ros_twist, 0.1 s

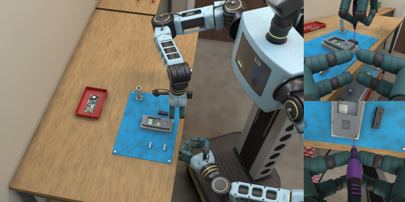R 376 -22 84, -2 0 -100, -35 -94 1, 3, tips 18 -10 107, 19 9 108, -19 5 109, -19 -4 109. L 379 108 76, 11 -99 -12, -99 -11 0, 3, tips 19 10 109, 19 -10 109, -19 -10 109, -19 10 109. Base. Camera 707 680 1135, -19 -59 -79, -95 31 0

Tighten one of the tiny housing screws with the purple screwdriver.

right_twist: {linear: {x: 0.004, y: -0.030, z: 0.001}, angular: {x: 0.05, y: 0.01, z: 2.04}}
right_gripper: {position: 0.000}
right_thumb: {thumb_x: 0.000, thumb_y: 0.000, thumb_z: 0.000}
right_index: {index_x: 0.000, index_y: 0.000, index_z: 0.000}
right_middle: {middle_x: 0.000, middle_y: 0.000, middle_z: 0.000}
right_ring: {ring_x: 0.000, ring_y: 0.000, ring_z: 0.000}
left_twist: {linear: {x: 0.000, y: 0.000, z: 0.000}, angular: {x: 0.00, y: 0.00, z: 0.00}}
left_gripper: {position: 0.003}
left_thumb: {thumb_x: 0.000, thumb_y: 0.000, thumb_z: 0.000}
left_index: {index_x: 0.000, index_y: 0.000, index_z: 0.000}
left_middle: {middle_x: 0.000, middle_y: 0.000, middle_z: 0.000}
left_ring: {ring_x: 0.000, ring_y: 0.000, ring_z: 0.000}
cmd_vel: {linear: {x: 0.000, y: 0.000}, angular: {z: 0.00}}
